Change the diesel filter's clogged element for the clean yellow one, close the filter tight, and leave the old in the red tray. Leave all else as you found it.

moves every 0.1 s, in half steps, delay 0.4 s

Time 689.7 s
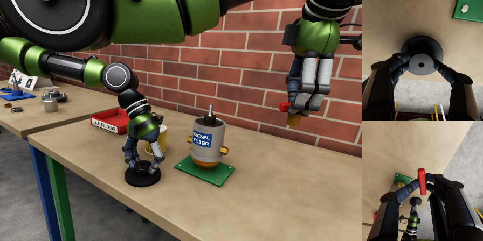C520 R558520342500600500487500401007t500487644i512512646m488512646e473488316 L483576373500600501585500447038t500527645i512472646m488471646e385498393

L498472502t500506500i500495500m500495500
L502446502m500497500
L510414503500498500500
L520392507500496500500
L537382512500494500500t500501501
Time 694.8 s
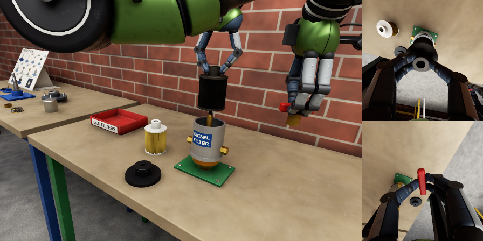C520 R558520342500600500487500401007t500487644i512511646m488511646e473488316 L527504385498600502593503463020t500517644i512481646m488480646e427466394

L399534589
L401536589
L401536589
L401536589t500474487m500524490
L401536589
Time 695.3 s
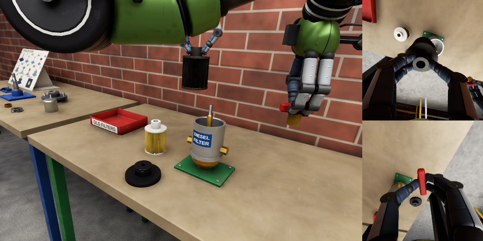C520 R558520342500600500487500401007t500487644i512511646m488511646e473488316 L510501401498600501593503463020t500517644i512481646m488480646e415479402

L399536589
L399534589
L399534589
L401536587
L401536589
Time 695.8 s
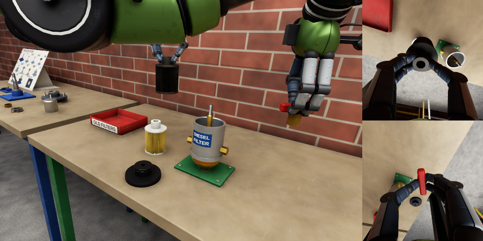C520 R558520342500600500487500401007t500487644i512511646m488511646e473488316 L489509420498600501593503463020t500517644i512481646m488480646e398491408

L401536587
L401538587
L403542587
L406550585
L412562580
